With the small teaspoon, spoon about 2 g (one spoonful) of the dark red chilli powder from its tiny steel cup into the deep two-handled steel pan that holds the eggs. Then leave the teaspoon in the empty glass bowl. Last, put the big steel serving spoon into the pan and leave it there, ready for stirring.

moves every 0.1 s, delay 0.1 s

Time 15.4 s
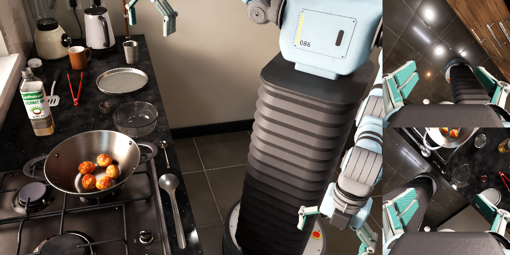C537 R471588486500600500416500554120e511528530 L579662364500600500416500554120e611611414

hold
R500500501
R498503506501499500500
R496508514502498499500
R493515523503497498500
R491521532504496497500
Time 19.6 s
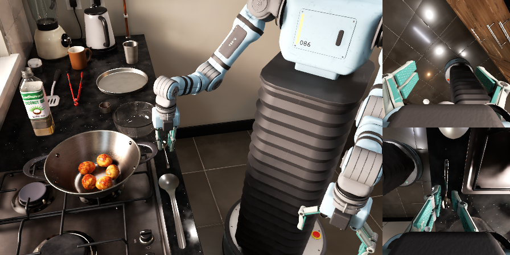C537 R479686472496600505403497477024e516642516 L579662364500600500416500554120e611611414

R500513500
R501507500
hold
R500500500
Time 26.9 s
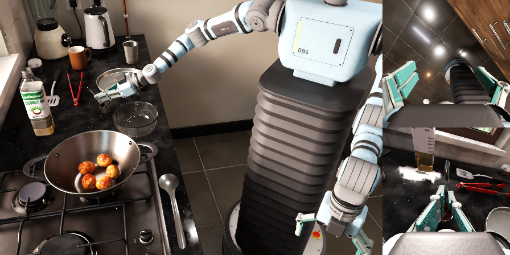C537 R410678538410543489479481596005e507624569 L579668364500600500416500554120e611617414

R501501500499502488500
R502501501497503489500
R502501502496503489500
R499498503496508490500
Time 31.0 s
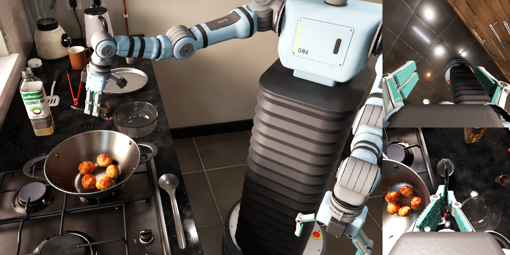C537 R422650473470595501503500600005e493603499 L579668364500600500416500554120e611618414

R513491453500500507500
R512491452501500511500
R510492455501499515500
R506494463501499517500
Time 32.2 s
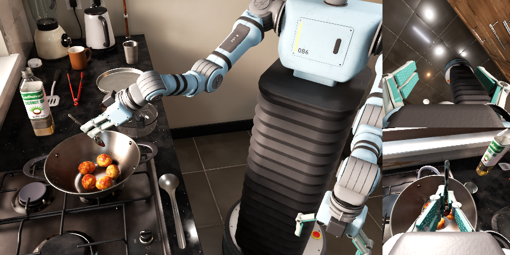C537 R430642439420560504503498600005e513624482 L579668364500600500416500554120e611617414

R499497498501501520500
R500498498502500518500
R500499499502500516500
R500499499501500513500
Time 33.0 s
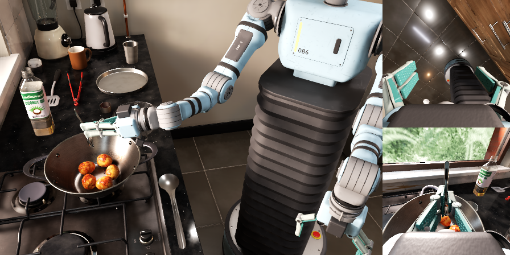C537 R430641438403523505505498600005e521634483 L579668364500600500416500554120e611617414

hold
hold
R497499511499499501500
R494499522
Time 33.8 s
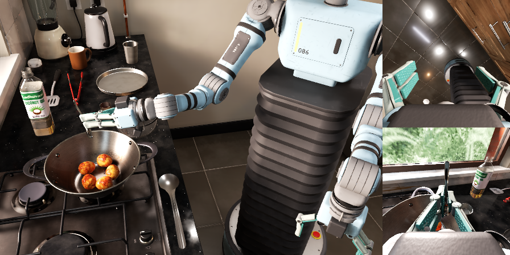C537 R426640450403523503503499600005e518641494 L579668364500600500416500554120e611617414

R486503557500499501500
R486505558500499500500
R487508558500498500500
R487510557499498500500
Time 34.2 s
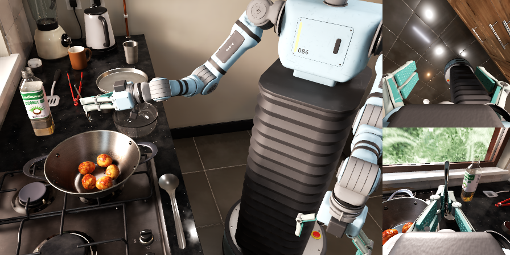C537 R420641473402522499499499600005e511645519 L579668364500600500416500554120e611617414

R488512556499498499500
R488514557500498498500
R489515557500498498500
R490516555500499498500
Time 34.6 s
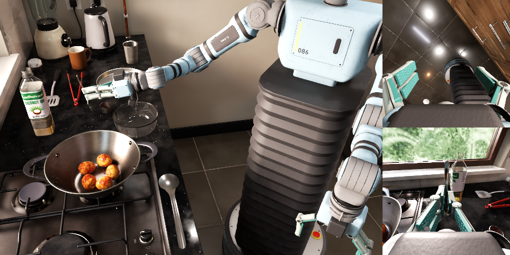C537 R414647496403522494494500600005e506637548 L579668364500600500416500554120e611617414

R491517555500499498500
R492518554500499497500
R494520554499498497500
R497523552499499497500
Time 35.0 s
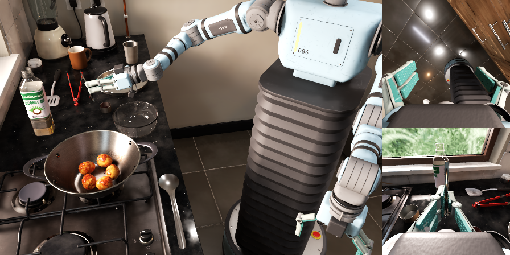C537 R410654519403524491491501600005e503619567 L579668364500600500416500554120e611617414

R502525545498499498500
R506525537497500498500
R508521526497500499500
R508517516498500501500
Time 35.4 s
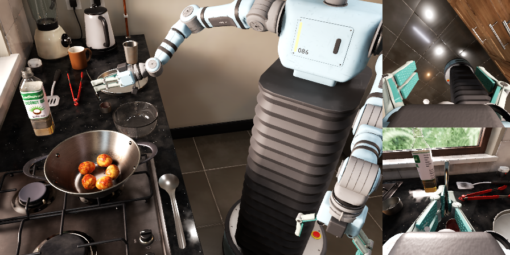C537 R410664537405527487488505599005e503610572 L579668364500600500416500554120e611617414

R505516508497501504500
R503517503495501506500
R502518501494501507500
R502518501495500506500
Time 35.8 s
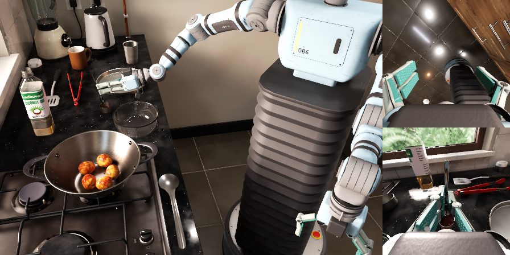C537 R412671541403522486488510599005e509621573 L579668364500600500416500554120e611618414

R501515500497500504500
R500511499499500500500
R498507500499501493500
R496503501497501487500
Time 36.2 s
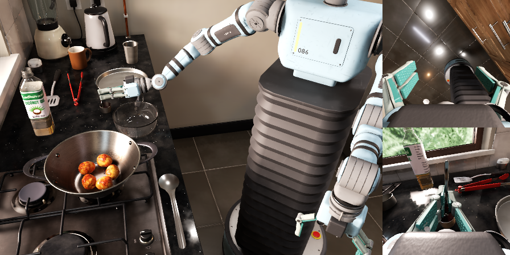C537 R412677542402516486488514598005e513632568 L579668364500600500416500554120e611618414

R495501502496501484500
R494501501497501483500
R495502501497501482500
R495502501497502483500
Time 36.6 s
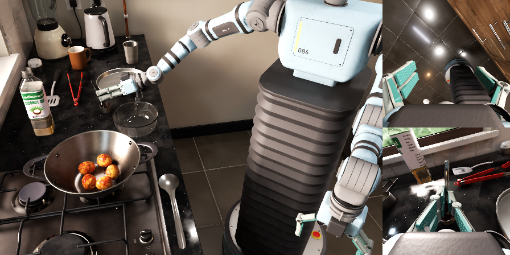C537 R410678542407535486493520598005e508624570 L579668364500600500416500554120e611618414

R498501501498501485500
R501501501501500487500
R502501500506498489500
R502500499509496490500
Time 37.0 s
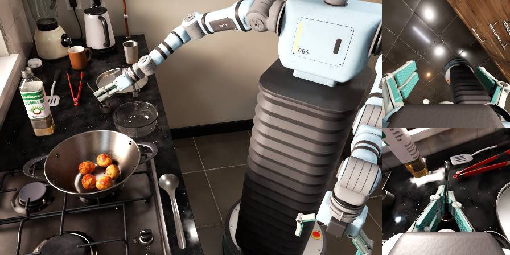C537 R409679542417553486498522597005e504616570 L579668364500600500416500554120e611618414

R501496496512493492500
R499493494514492493500
R496494495512493490500
R494496497508495486500
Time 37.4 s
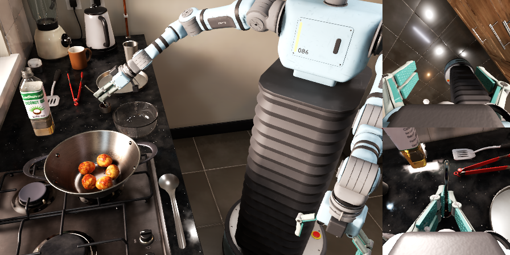C537 R409678541424564490492506599005e501612568 L579668364500600500416500554120e611618414

R492498497505496485500
R492498497504496486500
R492496497504498487500
R490492500503500488500
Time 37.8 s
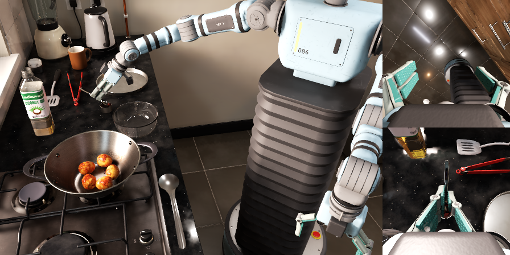C537 R406677540440579492486500599005e497616559 L579668364500600500416500554120e611618414

R494493498502500489500
R499498496
R501500498502500498500
hold
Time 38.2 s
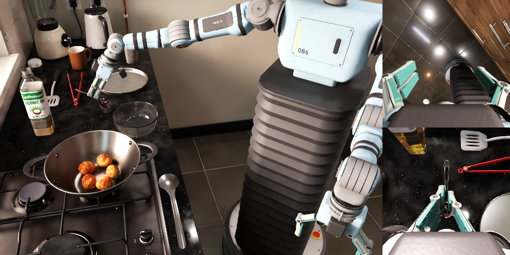C537 R404675539452588492485500599005e491614543 L579668364500600500416500554120e611618414

hold
hold
hold
R502494493501500498500
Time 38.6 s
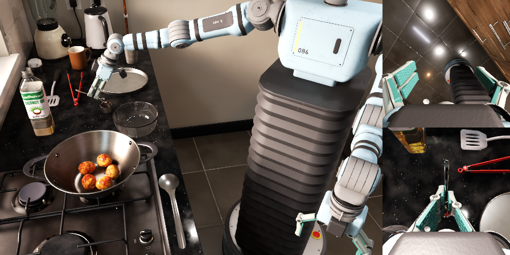C537 R404675539453588493484499599005e490614542 L579668364500600500416500554120e611618414

R504488486501500495500
R506485481501500493500
R507486478500500493500
R508485471500500494500
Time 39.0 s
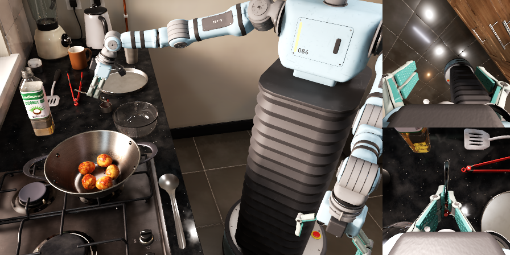C537 R405671534457590494484499599005e489612539 L579668364500600500416500554120e611618414

R509484465501500494500
R510483458501500494500
R510483454500500494500
R511483450500500495500
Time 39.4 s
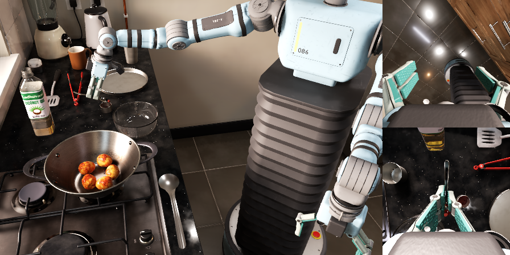C537 R409665521465594496484499599005e488611532 L579668364500600500416500554120e611618414

R511484450500500497500
R512485450500500498500
R512485450499500498500
R512486450499500498500
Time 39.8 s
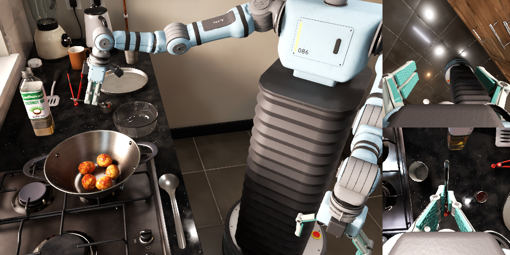C537 R413658501469595496485499599005e488609520 L579668364500600500416500554120e611618414

R513486451
R513486451
R514487450500500501500
R514488451499500502500
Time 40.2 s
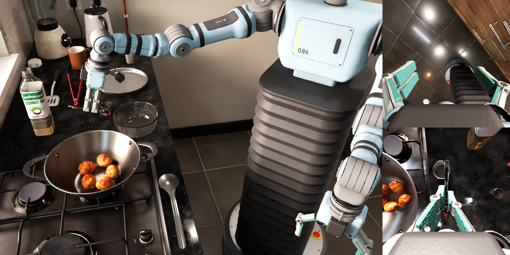C537 R419652480471596496485500599005e490605506 L579668364500600500416500554120e611618414

R515488451499499503500
R514490451499499504500
R514491450499500506500
R512492451498500510500
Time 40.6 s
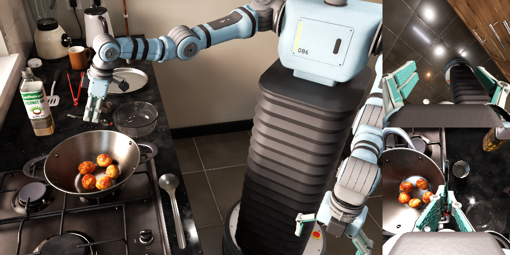C537 R425648460468594495484500599005e495601494 L579668364500600500416500554120e611618414

R509493453498500513500
R505495463498500516500
R502497475498500518500
R500498488498500520500
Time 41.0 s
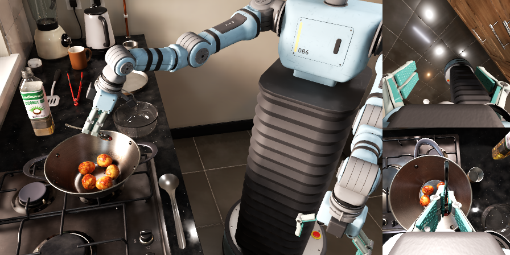C537 R429645442452588494485499599005e502604484 L579668364500600500416500554120e611618414

R500498497498500520500
R500498501497500520500
R500498501498500520500
R500498500498501520500
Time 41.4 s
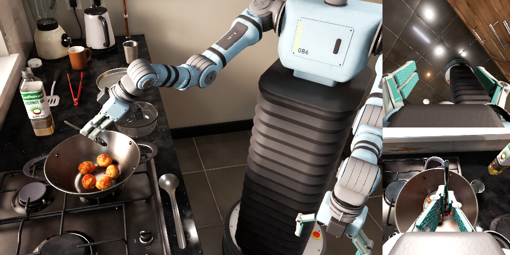C537 R430643438430571490485499599005e509623486 L579668364500600500416500554120e611617414

R500497499498501521500
R500497500498500521500
R500497500499500520500
R500497501499500519500
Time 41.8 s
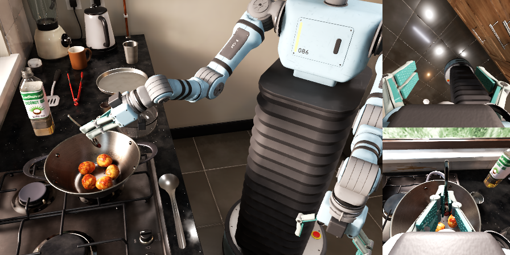C537 R430642438413548488486499599005e515634489 L579668364500600500416500554120e611617414

R500498501499500516500
R500499501499500513500
R500499501499500509500
R500500501499500505500
